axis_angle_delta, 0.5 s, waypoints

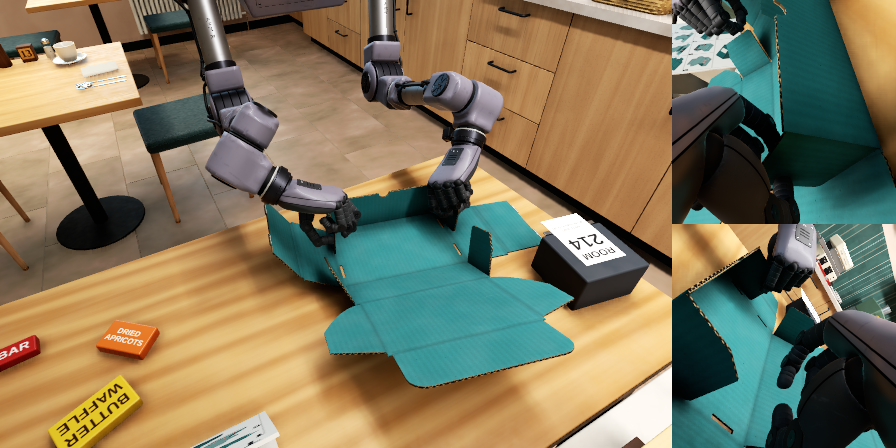R 615 -124 76, 40 18 -90, 14 96 26, 5, tips 15 32 108, 22 60 110, 5 43 71, -11 40 63, -27 38 57. L 605 121 40, 47 7 -88, -23 97 -5, 0, tips 15 -36 108, 21 -49 107, 5 -45 62, -12 -43 56, -28 -40 51. Base. Camera 1101 -300 567, -71 25 -66, 36 93 -4

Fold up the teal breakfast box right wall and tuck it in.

right position: 5.9 -3.6 0.0; rotation: -0.32 0.92 0.22 10.9; gripper: 1.5; thumb: 0.0 -0.7 0.0; index: 0.1 0.8 -0.1; middle: 0.0 0.0 0.2; ring: 0.0 0.0 0.2; little: 0.0 0.0 0.2
left position: -0.1 0.0 -0.5; rotation: 0.39 0.89 0.24 0.3; thumb: 0.5 -1.6 -0.8; index: -0.1 1.1 -0.8; middle: 0.0 0.0 0.1; ring: 0.0 0.0 0.0; little: 0.0 0.0 0.0
base: 0.0 0.0 0.0
